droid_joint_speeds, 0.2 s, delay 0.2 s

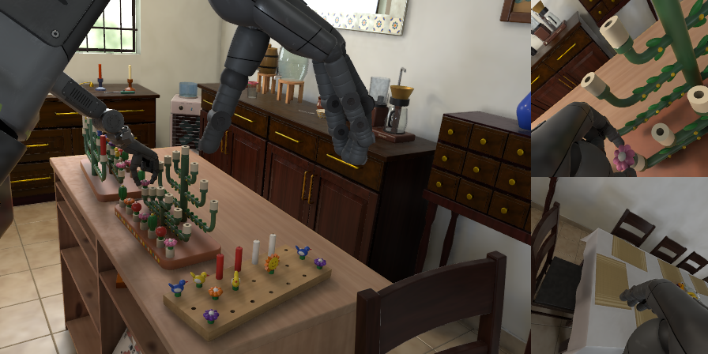R joints 116 54 -63 90 -96 109 -146, 438 -319 535, 0 0 -100, 100 0 0, 96, tips 15 -12 123, 21 106 124, 4 106 125, -13 107 122, -28 104 102. L joints 31 112 -76 90 124 -13 -11, 260 697 113, 0 0 -100, -90 -43 0, 17, tips 15 -25 124, 15 -67 126, 7 -45 63, -10 -43 56, -22 -42 51. Torso joints 373. Base. Camera 352 -688 637, 19 92 -34, 98 -17 8

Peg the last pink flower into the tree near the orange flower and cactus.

[0.00, 0.00, 0.00, 0.00, 0.00, 0.00, 0.00, 0.00, 0.000, 0.000, 0.000, 0.000, 0.000, 0.000, 0.000, 0.000, 0.000, 0.000, 0.000, 0.000, 0.000, 0.000, 0.000, 0.00, 0.00, 0.01, 0.00, 0.00, -0.01, 0.00, 0.78, 0.000, 0.012, 0.000, 0.002, -0.011, 0.000, 0.000, 0.000, 0.000, 0.000, 0.000, 0.000, 0.000, 0.000, 0.000, 0.000, 0.000, 0.000, 0.00]
